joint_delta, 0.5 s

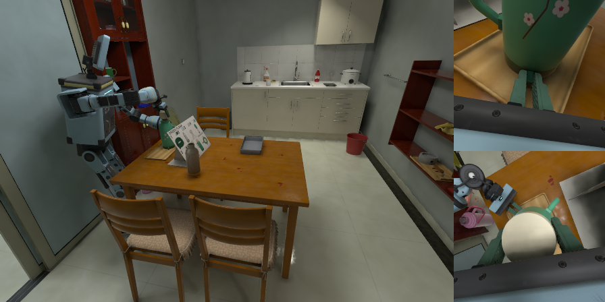R joints 106 13 -99 92 -97 60 29, 488 63 1042, 24 33 -91, 80 -60 0, 68. L joints 38 21 -30 57 -83 70 -97, 479 131 774, 4 -88 -47, -100 -5 0, 11. Torso joints 503. Base. Camera 728 -1796 1564, 13 89 -44, 99 -16 -3

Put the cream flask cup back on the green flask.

R468496480493465474507482 L500500500500500500500489
